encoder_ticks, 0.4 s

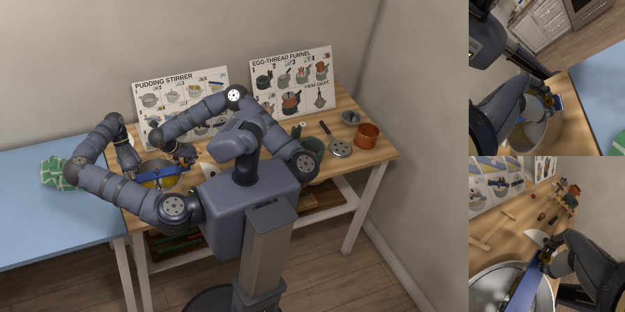R joints 113 -14 -121 81 115 -97 172, 442 36 118, 0 0 -100, 1 -100 0, 21, tips 15 28 124, 24 65 125, 6 64 125, -10 43 56, -22 42 51. L joints 99 43 -109 85 124 -104 -134, 460 261 119, 0 0 -100, 99 10 0, 21, tips 15 -28 124, 24 -63 125, 6 -64 125, -10 -43 56, -22 -42 51. Torso joints 703. Base. Camera -761 517 1520, 60 -35 -72, -45 -89 6
3329,1891,676,2975,3362,940,4000,21,15,28,124,24,65,125,6,64,125,-10,43,56,-22,42,51,3173,2541,808,3017,3463,864,528,21,15,-28,124,24,-63,125,6,-64,125,-10,-43,56,-22,-42,51,703,0,0,2048

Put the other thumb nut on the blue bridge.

3328,1893,675,2976,3361,940,4003,29,17,25,124,25,69,125,6,68,125,-10,44,56,-22,42,51,3173,2541,808,3017,3463,864,529,30,16,-23,124,25,-69,126,6,-69,126,-10,-43,55,-22,-42,51,703,0,0,2048
